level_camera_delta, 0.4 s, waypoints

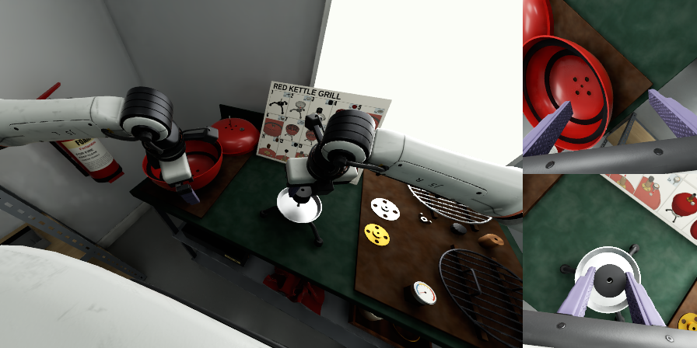R 112 380 302, -3 93 37, 100 0 8, 48. L -208 364 337, -15 92 35, 37 39 -85, 128. Base. Camera 500, 0 72 70, 100 0 0

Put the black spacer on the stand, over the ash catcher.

R500515500500501501489 L499502501500501499482 B500500500
